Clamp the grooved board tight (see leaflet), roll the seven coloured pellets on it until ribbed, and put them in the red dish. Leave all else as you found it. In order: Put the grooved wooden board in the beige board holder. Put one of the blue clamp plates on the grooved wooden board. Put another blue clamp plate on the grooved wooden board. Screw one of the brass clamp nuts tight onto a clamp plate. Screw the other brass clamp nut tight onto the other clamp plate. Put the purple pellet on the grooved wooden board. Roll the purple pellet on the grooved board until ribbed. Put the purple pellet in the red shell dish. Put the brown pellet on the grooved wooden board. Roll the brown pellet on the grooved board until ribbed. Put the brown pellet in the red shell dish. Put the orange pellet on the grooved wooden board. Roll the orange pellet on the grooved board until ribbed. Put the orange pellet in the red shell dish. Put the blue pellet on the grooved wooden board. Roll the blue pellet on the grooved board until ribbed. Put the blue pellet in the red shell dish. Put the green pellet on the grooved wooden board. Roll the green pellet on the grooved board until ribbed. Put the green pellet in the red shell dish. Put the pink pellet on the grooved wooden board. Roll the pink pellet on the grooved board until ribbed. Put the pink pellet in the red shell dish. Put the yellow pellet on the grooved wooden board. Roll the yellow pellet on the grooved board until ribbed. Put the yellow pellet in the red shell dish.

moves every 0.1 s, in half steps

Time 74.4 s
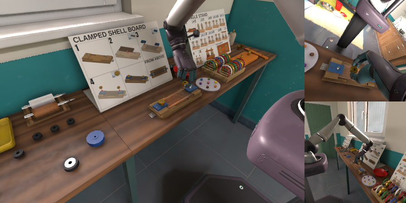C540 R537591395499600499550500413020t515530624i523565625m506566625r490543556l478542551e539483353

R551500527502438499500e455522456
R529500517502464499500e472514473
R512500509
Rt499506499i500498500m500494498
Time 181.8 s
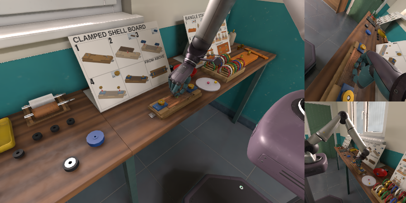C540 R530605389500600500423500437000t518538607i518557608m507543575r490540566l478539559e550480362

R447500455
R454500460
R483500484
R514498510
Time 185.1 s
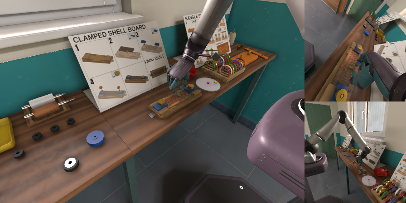C540 R529602391500600500423500437008t518531606i518564608m507543575r490540566l478539559e550479360

R506526483500498502500e502510511
R505528489t500505500i501494500e503514515
R503520495
hold
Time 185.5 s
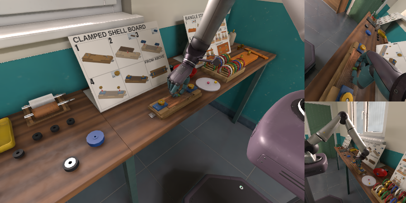C540 R529606389500600500423500436003t518534606i518560608m507543575r490540566l478539559e550481362

R500502498
hold
Rt500499500
Rt500498499i500497499m500500498r500500499l501500499
Rt500499499m500500497r500500498l501500498
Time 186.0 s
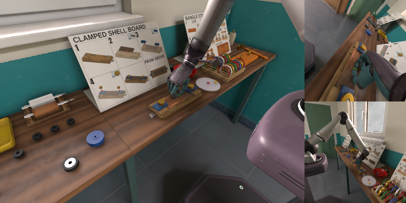C540 R529606389500600500423500436001t518534606i519557608m507543574r490540566l479539559e550481363

R502496500r500500497
R502490500m500500498
R502482500t500501500i500499500r500501498l500501499
R501464502500504500500
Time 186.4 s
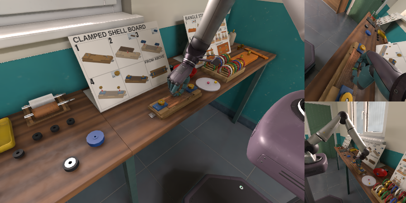C540 R529605389500600500423500436000t518535606i519555608m507543571r490540563l479540557e550480362

R505450512500510500500i500499500m500500499
R514448544500538500500
R526458580500566500500i500499500
R537476614500594500500m500500501r500500501
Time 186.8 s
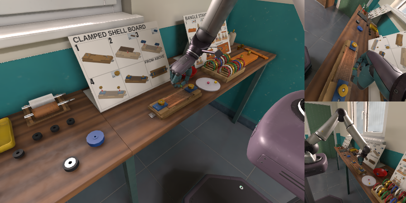C540 R531597397500600500411500455000t518535606i519555608m507543570r490541562l479540557e553476360

R542488633500608500500l500499501
R543496640500616500500
R544498642502618500500m500500501r500500501
R543500640502618500500
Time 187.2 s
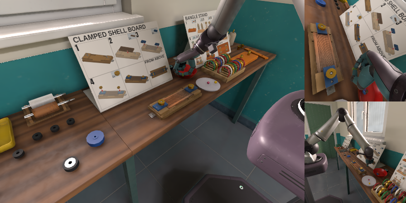C540 R538597420500600499402500518000t518535606i519554608m507543571r490541564l478539558e557477364

R543502638502616500500m499500501
R541510629502610500500r500500501l500500501
R536516617502600499500m500500501
R529524593502582499500
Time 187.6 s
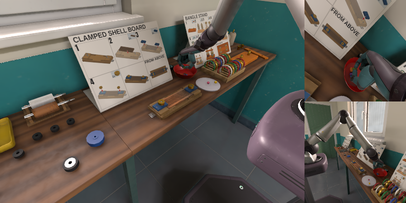C540 R544598441500600499430500571000t518535606i519554608m506543572r490541565l478539559e556480367

R521526569502564499500
R513522540502540500500
hold
hold
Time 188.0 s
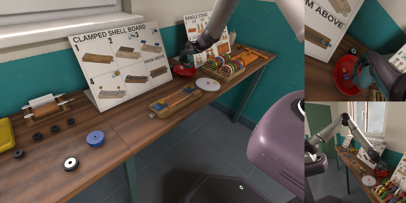C540 R546602448499600500448500585000t518535606i519554608m507543572r490541565l478539559e554484369

hold
hold
R500512500
R500526500500500498500
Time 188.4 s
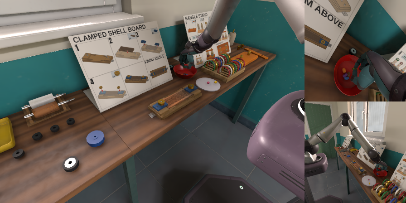C540 R546603448500600500448500585000t518535606i519554608m507543572r490541565l478539559e553484369

R499536498
R499536498
R499528498
R500518498t500500501m500500501
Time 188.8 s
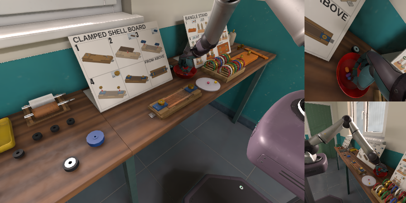C540 R545608448501600500448500586000t518535606i519554608m507543572r490541565l478539559e552488371

Rt500499501i500501500
Rt500498500i500505500r500500501l501500501
Rt500497500i499507500m499501501
Ri499506500
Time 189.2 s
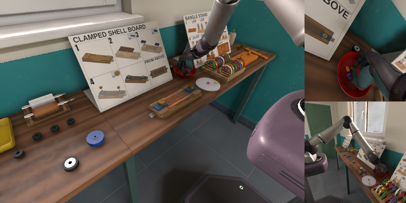C540 R545609448501600500448500585004t518533606i518560608m506544574r490541566l479539559e552489371

hold
R502496499
R502474499
R503448497500498500500i500501500
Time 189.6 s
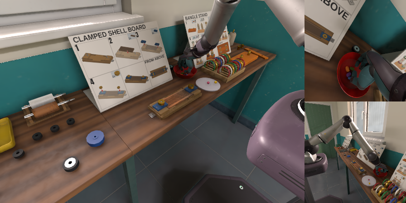C540 R545607448500600500448500586006t518532606i518562608m506544574r490541566l479539560e552489371

R515420487500492500500
R531412472500484500500t500499500i500502500
R564430447500470500500
R592462423500456500500t500498500
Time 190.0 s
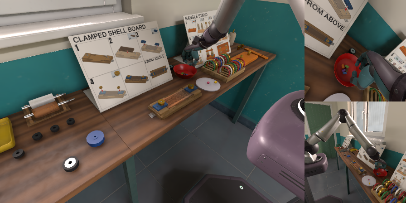C540 R551595443501600501439500580007t518531606i518563608m506544574r490541566l479539560e557478366

R608492408498448500500
R608512406498444501500t500498500i500501500
R598530414498448501500
R587548426500452502500
